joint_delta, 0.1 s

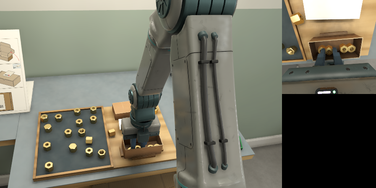R joints 2 33 2 128 -3 19 3, 450 -6 844, 0 0 -100, -2 -100 0, 21. Torso joints 534. Base. Camera -36 171 1509, 72 -25 -65, -25 -96 9

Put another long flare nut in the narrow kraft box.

R485500499500502500512491 B500500500
